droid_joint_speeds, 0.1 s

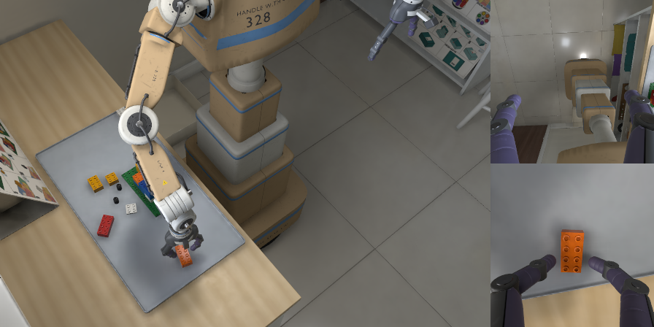R joints 47 51 -76 54 -58 -8 12, 346 -498 50, 0 1 -100, 26 97 1, 40, tips 0 -29 146, 0 28 147. L joints 139 8 -113 83 -84 49 -112, 384 143 538, 0 0 -100, 0 -100 0, 126, tips 0 75 146, 0 -74 147. Torso joints 627. Base. Camera 878 -799 1458, -39 38 -84, 62 78 6

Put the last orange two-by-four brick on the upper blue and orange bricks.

[0.01, -0.02, -0.01, -0.03, 0.00, 0.01, -0.01, 0.68, 0.000, 0.000, 0.000, 0.000, 0.000, 0.000, 0.00, 0.00, -0.01, -0.01, 0.00, 0.00, -0.01, 0.00, 0.000, 0.000, 0.000, 0.000, 0.000, 0.000, 0.000, 0.000, 0.000, 0.00]
